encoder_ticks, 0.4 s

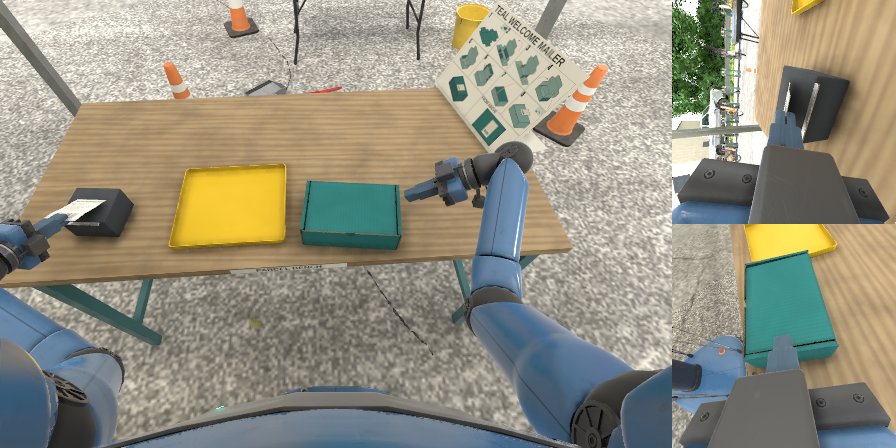R joints 16 27 80 57 -110 -83, 582 -181 936, 5 81 -59, 100 -7 0, 0. L joints 62 26 75 61 -77 -159, 516 638 929, 90 -13 -42, -42 1 -91, 0. Torso joints 650. Base. Head 0 57. Camera 99 0 1562, 54 0 -84, 0 -100 0
2235,2355,2964,2699,793,1108,0,2758,2341,2896,2744,1169,235,0,650,0,0,2048,2047,2701

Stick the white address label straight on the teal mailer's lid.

2236,2355,2964,2700,793,1107,0,2725,2299,3049,2710,1132,348,0,650,0,0,2048,2047,2701
